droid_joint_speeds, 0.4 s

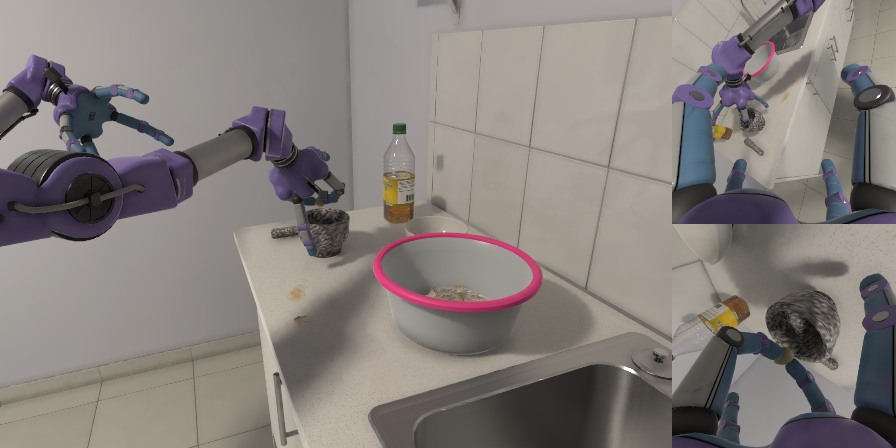R joints 73 4 23 18 -63 -87, 982 -315 1044, 67 -4 -74, -12 98 -16, 14, tips 0 -17 163, 129 0 170, 0 17 162, -129 0 170. L joints 63 -2 57 112 -133 82, 738 1 1215, -4 -87 -50, -100 -1 9, 195, tips 0 110 179, 110 0 179, 0 -110 179, -110 0 179. Camera 85 -793 1386, 84 41 -37, 42 -90 -4

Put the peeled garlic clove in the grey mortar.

[0.06, 0.00, -0.32, -0.09, 0.31, -0.10, 0.95, 0.000, 0.000, 0.000, 0.000, 0.000, 0.000, 0.000, 0.000, 0.000, 0.000, 0.000, 0.000, 0.00, 0.00, 0.00, 0.00, 0.00, 0.00, 0.00, 0.000, 0.000, 0.000, 0.000, 0.000, 0.000, 0.000, 0.000, 0.000, 0.000, 0.000, 0.000]
